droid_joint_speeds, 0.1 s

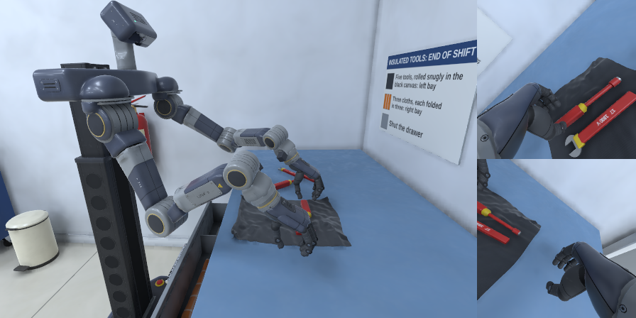R joints 19 33 3 88 15 -87 -17, 563 -323 891, 0 7 -100, 100 0 0, 36, tips 15 21 124, 21 72 125, 4 72 125, -13 72 122, -27 75 109. L joints -2 61 -55 57 22 -71 42, 644 -35 884, 0 0 -100, -99 11 0, 32, tips 15 -23 125, 21 -71 125, 4 -71 125, -12 -71 122, -27 -73 109. Torso joints 567. Base. Camera 504 -864 1282, -11 95 -30, 99 11 -4

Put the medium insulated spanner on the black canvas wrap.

[0.00, -0.01, 0.00, -0.01, 0.00, 0.01, -0.01, 0.62, 0.000, 0.000, 0.000, 0.000, 0.000, 0.000, 0.000, 0.000, 0.000, 0.000, 0.000, 0.000, 0.000, 0.000, 0.000, 0.53, -0.19, -0.04, 0.53, -0.03, -0.19, 0.05, 0.65, 0.000, 0.000, 0.000, 0.000, 0.000, 0.000, 0.000, 0.000, 0.000, 0.000, 0.000, 0.000, 0.000, 0.000, 0.000, 0.003, 0.000, 0.000, 0.00]
